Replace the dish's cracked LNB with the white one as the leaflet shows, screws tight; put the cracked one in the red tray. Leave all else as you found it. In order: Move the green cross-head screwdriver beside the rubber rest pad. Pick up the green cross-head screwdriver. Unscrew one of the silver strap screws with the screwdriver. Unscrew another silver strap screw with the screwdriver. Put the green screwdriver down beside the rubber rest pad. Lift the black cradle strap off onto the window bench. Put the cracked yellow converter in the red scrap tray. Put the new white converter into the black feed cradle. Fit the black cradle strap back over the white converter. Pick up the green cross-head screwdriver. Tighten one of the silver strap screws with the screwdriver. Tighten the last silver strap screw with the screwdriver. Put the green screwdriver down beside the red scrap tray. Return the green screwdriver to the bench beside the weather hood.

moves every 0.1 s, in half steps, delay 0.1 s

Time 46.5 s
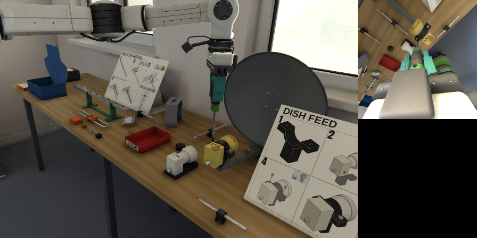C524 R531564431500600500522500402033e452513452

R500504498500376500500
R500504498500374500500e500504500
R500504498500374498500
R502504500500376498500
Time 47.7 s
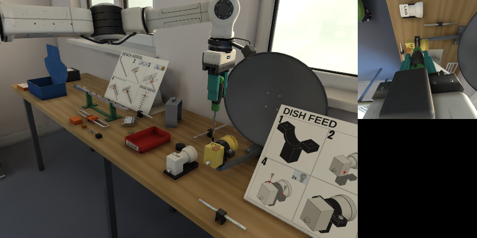C524 R532562430500600500565500576033e452515451

R498492500500620500500e499490502
R498500500500622500500e499496502
R498500500500622500500
R498500500500622500500
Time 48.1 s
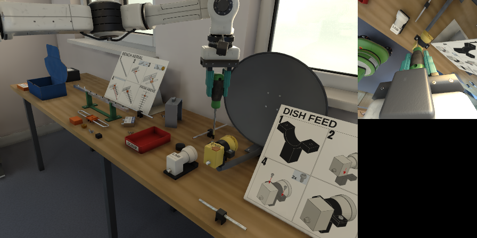C524 R531561430501600500600499499033e452513452

R498502500500622500500
R498500500502622500500e500492502
R500500502502622500500
R500498502500622500500
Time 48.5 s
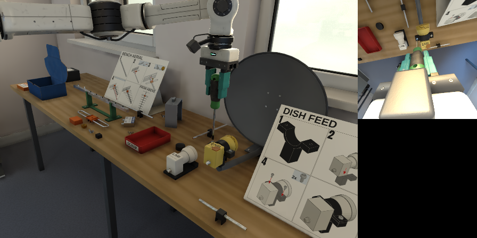C524 R531561431500600500561500421033e452513452

R500500500500622500500
R500500500502622500500e500494502
R500500500502622500500
R502500501500622500500
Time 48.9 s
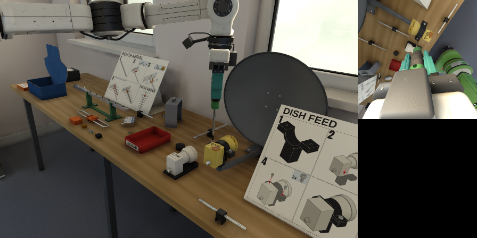C524 R531561431500600501477501403033e452512452

R502502500500624500500e502498500
R502500500500624500500
R500498500500622500500
R500500500500622500500
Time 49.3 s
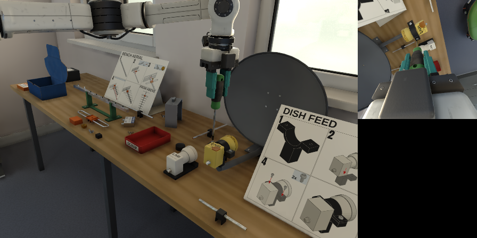C524 R532562431500600500409500458033e452511452

R501502498500622500500
R501508498500622500500
R500514498500614498500e499498504
R500510500500572498500e498496507
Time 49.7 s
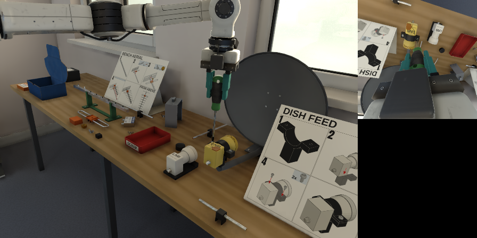C524 R532563431500600500406500535033e453513451

Re499498502
R500504500502504500500
hold
hold
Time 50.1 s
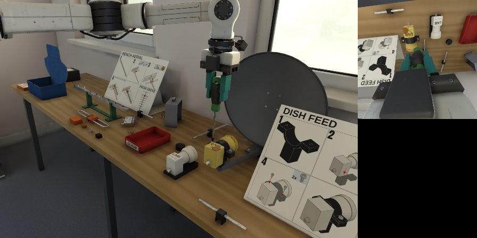C524 R532563430500600500422500563033e452512452

R500504502500448500500
R500504502500398500500
R500504502500378500500e500502502
R499504502500376500500
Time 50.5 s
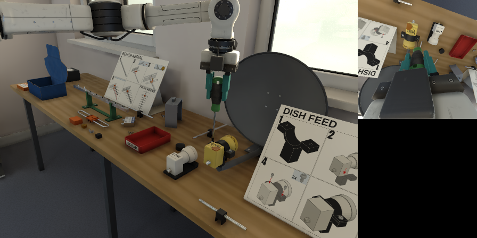C524 R532563431500600500402500522033e452512451

R499504502500376500500
R498504500500376500500e500502502
R498504500500374500500
R498504500500374500500
